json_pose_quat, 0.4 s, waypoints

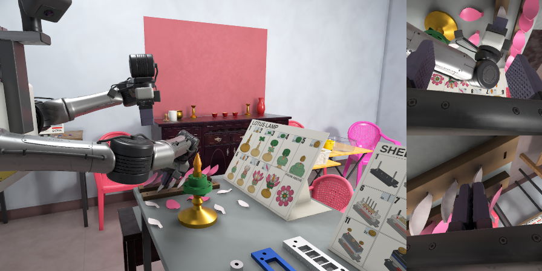R 497 157 842, -43 25 -87, -90 -20 39, 4. L 443 75 1081, 7 -3 -100, 0 100 -3, 94. Base. Camera 459 -783 1178, 19 97 -17, 98 -19 0
{"right": {"position": [0.497, 0.157, 0.842], "rotation": [0.047, 0.733, -0.630, -0.254], "gripper": 0.004}, "left": {"position": [0.443, 0.075, 1.081], "rotation": [0.033, 0.000, 0.999, -0.015], "gripper": 0.094}, "base": [0.000, 0.000, 0.000]}

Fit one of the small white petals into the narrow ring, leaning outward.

{"right": {"position": [0.502, 0.152, 0.861], "rotation": [0.045, 0.729, -0.636, -0.250], "gripper": 0.000}, "left": {"position": [0.443, 0.075, 1.080], "rotation": [0.033, -0.002, 0.999, -0.015]}}
